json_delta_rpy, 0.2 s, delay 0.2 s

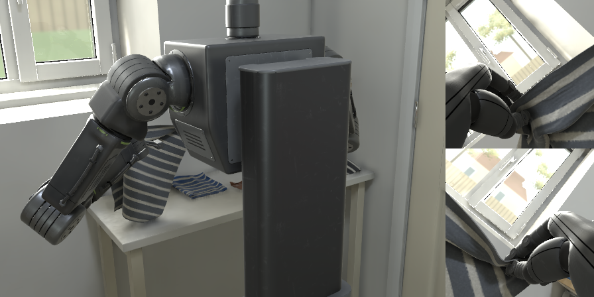R 543 -122 1079, 80 16 -57, 56 11 82, 0, tips 13 34 105, 20 41 105, 4 41 106, -11 39 102, -23 40 92. L 543 84 1080, 81 -14 -57, -57 9 -82, 0, tips 13 -40 102, 18 -49 106, 3 -46 104, -11 -42 102, -23 -44 92. Base. Camera -725 532 1420, 82 -50 -29, -53 -85 -3

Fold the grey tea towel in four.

{"right": {"position": {"x": 28.9, "y": 9.5, "z": 4.6}, "rotation": {"roll": 0.0, "pitch": 0.0, "yaw": -0.3}}, "left": {"position": {"x": 29.5, "y": 8.9, "z": 4.7}, "rotation": {"roll": 0.1, "pitch": -0.4, "yaw": 0.6}}}
